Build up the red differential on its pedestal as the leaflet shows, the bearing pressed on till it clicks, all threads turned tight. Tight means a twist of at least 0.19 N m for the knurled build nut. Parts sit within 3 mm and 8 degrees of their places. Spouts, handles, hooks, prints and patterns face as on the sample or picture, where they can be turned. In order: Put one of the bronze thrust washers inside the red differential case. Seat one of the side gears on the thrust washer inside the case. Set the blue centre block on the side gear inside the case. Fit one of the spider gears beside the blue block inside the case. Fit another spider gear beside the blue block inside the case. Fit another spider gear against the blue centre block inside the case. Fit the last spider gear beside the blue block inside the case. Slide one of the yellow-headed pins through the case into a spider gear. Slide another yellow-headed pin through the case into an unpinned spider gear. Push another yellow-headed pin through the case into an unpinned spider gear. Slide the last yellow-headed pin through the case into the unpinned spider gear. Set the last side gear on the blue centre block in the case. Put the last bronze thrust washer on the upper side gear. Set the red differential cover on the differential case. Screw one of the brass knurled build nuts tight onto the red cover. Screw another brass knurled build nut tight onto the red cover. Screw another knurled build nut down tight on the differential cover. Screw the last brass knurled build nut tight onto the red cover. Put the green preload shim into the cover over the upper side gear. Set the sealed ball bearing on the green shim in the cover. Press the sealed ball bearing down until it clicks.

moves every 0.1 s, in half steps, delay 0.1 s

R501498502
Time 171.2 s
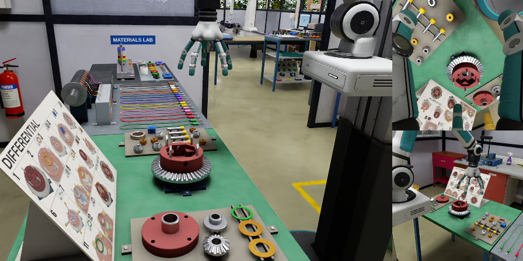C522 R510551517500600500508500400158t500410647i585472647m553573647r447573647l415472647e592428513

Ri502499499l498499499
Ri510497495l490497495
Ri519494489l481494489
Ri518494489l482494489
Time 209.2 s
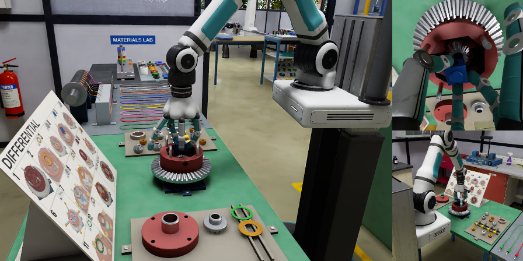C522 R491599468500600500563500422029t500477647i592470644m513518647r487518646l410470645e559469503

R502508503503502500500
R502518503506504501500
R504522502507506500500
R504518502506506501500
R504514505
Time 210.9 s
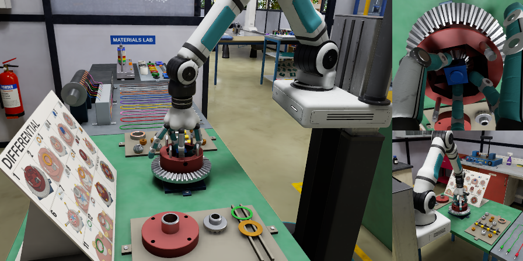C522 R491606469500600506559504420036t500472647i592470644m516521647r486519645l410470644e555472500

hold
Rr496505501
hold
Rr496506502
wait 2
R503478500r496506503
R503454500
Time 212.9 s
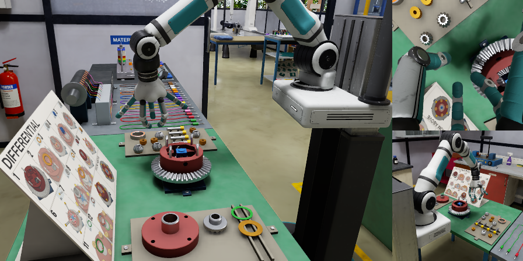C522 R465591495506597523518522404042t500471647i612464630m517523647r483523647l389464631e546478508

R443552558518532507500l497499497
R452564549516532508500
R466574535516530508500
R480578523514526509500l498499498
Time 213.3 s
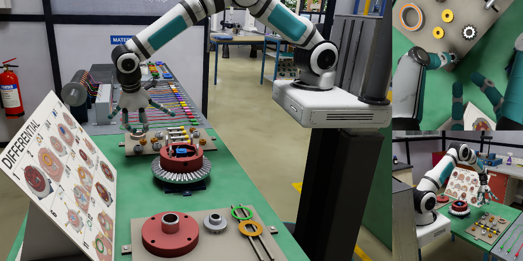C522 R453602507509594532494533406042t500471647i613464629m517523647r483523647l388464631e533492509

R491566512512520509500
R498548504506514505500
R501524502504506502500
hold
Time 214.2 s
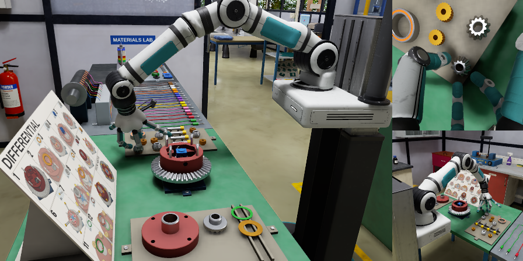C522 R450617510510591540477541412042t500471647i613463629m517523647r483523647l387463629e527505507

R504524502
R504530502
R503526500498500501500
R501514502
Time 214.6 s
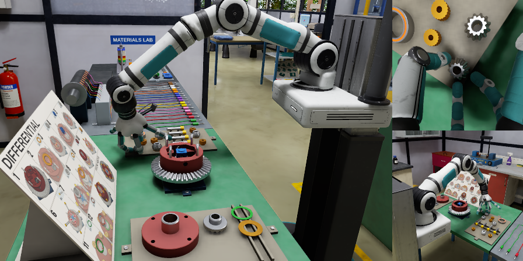C522 R450621510511591540477541412042t500471647i613463629m517523647r483523647l387463629e526507507

Rt500503499m498498499r501499500
Rt500506500m496495500r502497501
Rt500506500
Rt500505500m497496500r503497501
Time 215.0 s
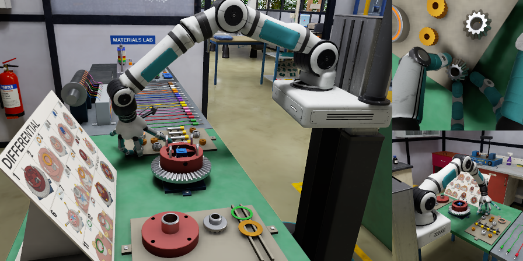C522 R450623510510592539477540411037t500474647i613463629m516522647r484521646l387463629e525508507

Rt500500499m496495499r503496500
Rt500502499m499498499r501499499l501500500
Rt500508497i498501502m496495497r503497498l502500502
Rt500513494i494502505m494492495r505494496l504501504
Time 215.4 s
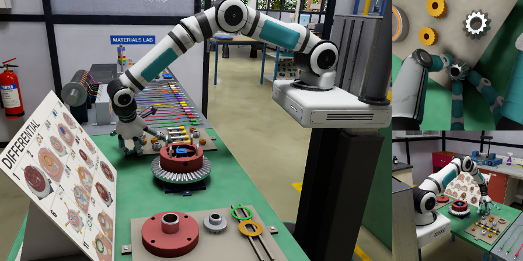C522 R450623510510592539477540411032t500476647i613463629m514519647r486519647l388464630e525508507

R502498503t500515493m492489494r507491495l506502505
R502492503i494502505r507490494l507503506
R502482503t500513494i494502505l506502505
R501464502498500501500t500512494i494502505l506502505
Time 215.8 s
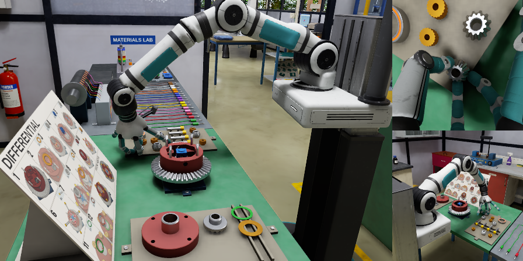C522 R450623510510592539477540411030t500478646i606466635m513519647r486519646l395466636e525508507

R506450501494498499500i494502504
R530450500482494496500i494502504
R560460500471490494500i493502504
R586476498464488495500i493502504
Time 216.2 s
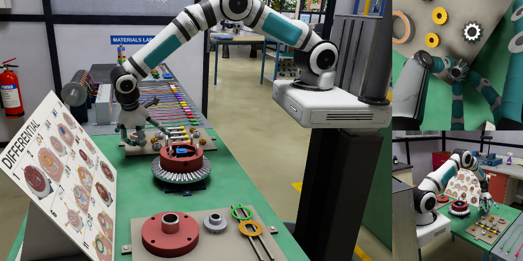C522 R454614510511594531480533408029t500478646i599468640m513519647r486519646l399467640e529500509

R600488493462488496500
R604494492462488496500i495502503
R607496492462488496500
R608496494462488496500
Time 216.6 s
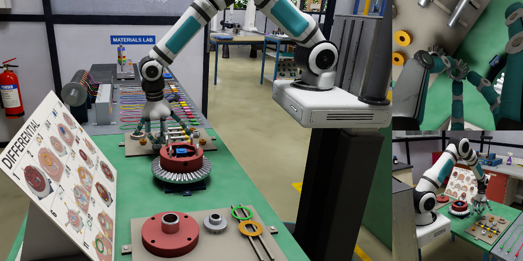C522 R475612507511599506490507401029t500478646i592470644m513519647r486519646l400468640e540482516

R607496492462486499500
R605498494462486499500
R606498495462488499500
R605500494461488502500
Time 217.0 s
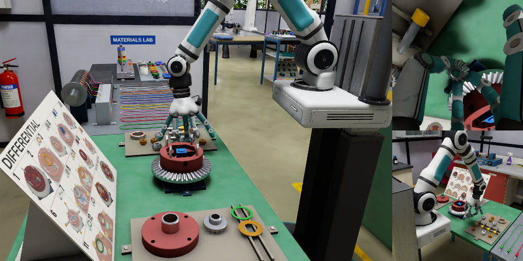C522 R497612505513597480500480402029t500478646i591471645m513519647r486519646l400468640e550471522

R602500493462488503500i499500500m493488494
R598504494462486503500
R591512494461488504500
R572528496464488505500
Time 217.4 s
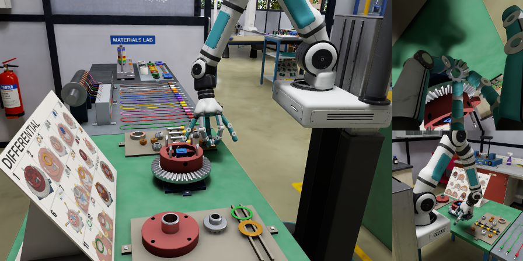C522 R518613502513588455509454412029t500478646i590471645m514519647r486518646l400468640e557467528

R552540499466490505500
R527542500475492504500
R510536503485496504500
R501526502494498502500
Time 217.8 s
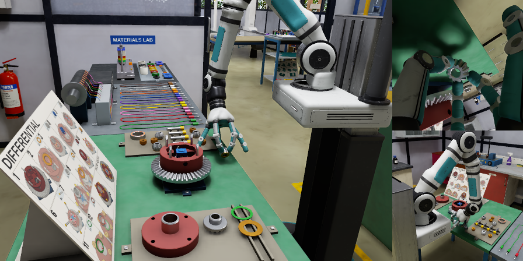C522 R527620501514577438515437424029t500478646i590471645m514519647r487518646l400468640e548473535

R503518500t500509496i499500500m494491495r505493496
R503508500t500503499i499500500m498497499r502498499
R501502502t500499500i501500500m500501500r500501500
Ri501500500
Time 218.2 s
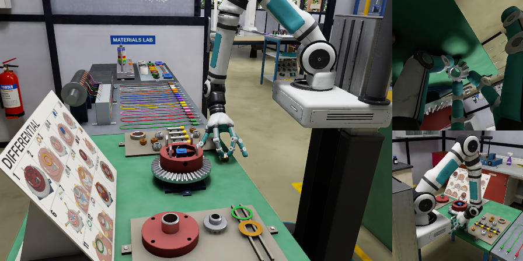C522 R527624501513576437516436425031t500477647i589471645m514519647r486519646l400468640e544477537

Rm501501500r499501500
Rt500499500
Rt500497500m502502500r498502500
Rt500492500i507498496m504505499r496505500l496499497
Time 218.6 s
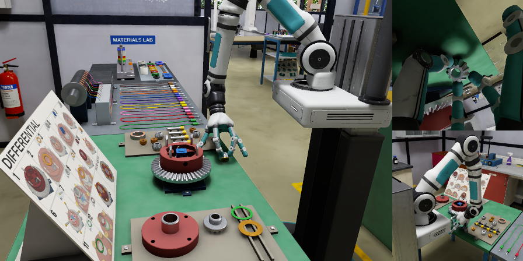C522 R527624501513577437516436425034t500476647i590471645m515521648r485520647l400468640e544477537

Rt500491500i513496492m503504499l493498495
Rt500491500i515495491r498503500
Rt500492501i515495490l494498495
Rt500492502i510496492
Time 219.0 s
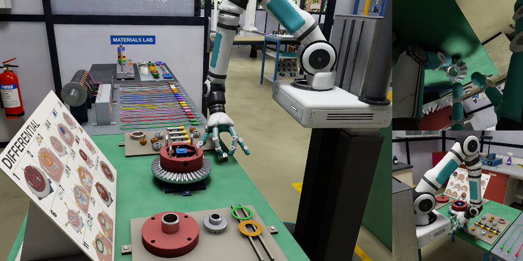C522 R527624501513577437516436425043t500472645i604467637m518525647r482525647l395466636e544477537

Rt500492503i506498494
Rt500492503l496499497
R502500503i504499496l496499497
R502500506t500491504i502499498l496499496
R500500510l497499497
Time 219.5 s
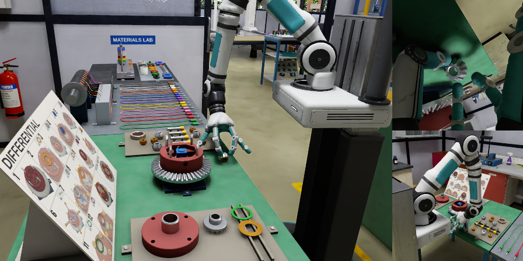C522 R527624501513577437516436425044t500471645i608465633m518525647r482525647l390465632e544477537

R498500511t500491504l496498496
R498500511t500490504l496498496
R500498510507500502500i504499496
R500496507515500504500l499500499
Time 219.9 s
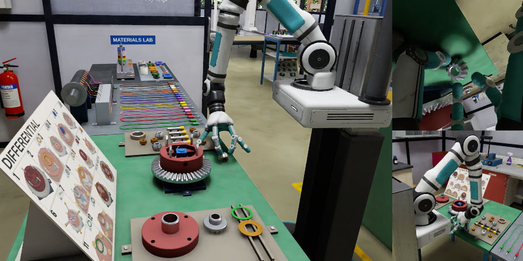C522 R527623503513577437516436425044t500471646i608465633m518525647r482525647l388464630e544477538

R503492500528500507500t500490503i503499498
R504488495539500508500t500498501i505499496m499499500r501499500
R504484489544500509500t500505498i504499496m498498499r502498499l501500501
R505480486544500509500t500514496i499500500m496495498r504495498l504501504
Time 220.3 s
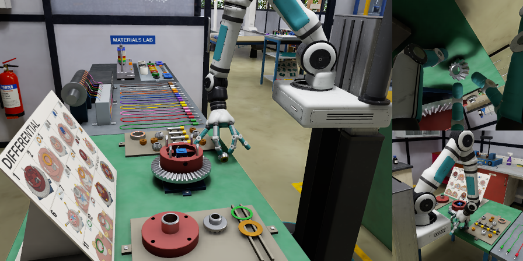C522 R527622504510587453518452414049t500464649i610464632m518525647r482525647l387464629e551470531

R503484488539500508500t500515494i494502505m494492496r505492496l506502505
R503490490530500507500t500501501i502499499m500499501r500499501l499500499
R504494492526500505500t500499500i502499498m500500501r500500501l498499498
R504496492526500505500t500495502i504499496m502503502r498503502l496499496
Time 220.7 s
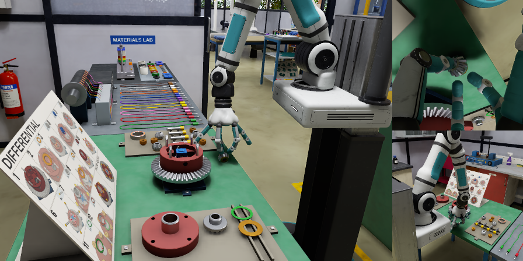C522 R527620502504598479521479405030t500478644i609465633m514519644r486519644l391465633e562464521

R504496492525500506500t500498501i502499498r499502501
R504496492525500506500
R505498494526500505500
R502498493526502505500
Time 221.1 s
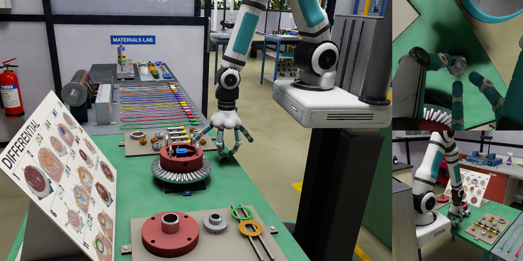C522 R528619500500600498522498402037t500473646i613463629m516521646r484522646l388464629e565463514

R502500493525502506500
R501500494525500506500
R502500493529500506500
R504500492533500508500
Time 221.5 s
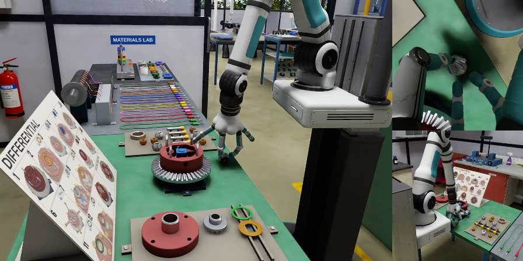C522 R528619499496599517521517404038t500473646i613463629m516522646r484522646l387464629e566464507

R504500492529500508500
R502500496
R501498502504502502500
R501498504
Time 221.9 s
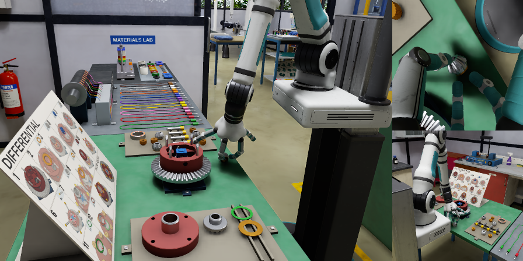C522 R528619497492593535520536409038t500473646i613463629m516522646r484522646l387464629e565467499

hold
hold
R501512502499498498500
R500524503499494498500
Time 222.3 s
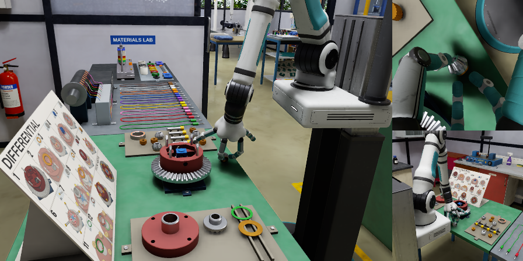C522 R528619498492593535519536409038t500473647i613463629m516522646r484522646l387464629e565467499

R500528507
R500524510
R500514507
hold
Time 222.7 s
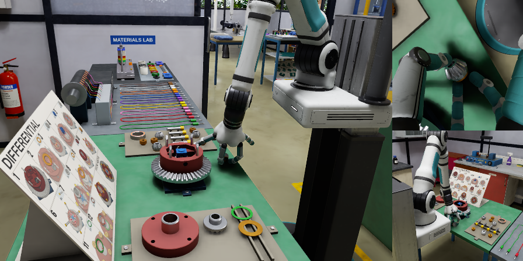C522 R528625499492594534522535409038t500473646i613463629m516522646r484522646l387464629e561470497

hold
Rt500502500m500499500r501499500
Rt500505500m498497500r503496500
hold
Rt500505500m497497500r503496500
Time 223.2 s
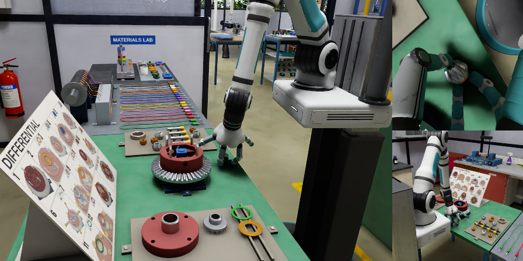C522 R528625499492594534522535409035t500475647i613463629m515521646r485521647l387464629e560471496

Rt500505500m497497500r503496500
Rt500505500m497497500r503496500
Rt500505500m498496500r503496500
Rt500500499m498496500r500499500
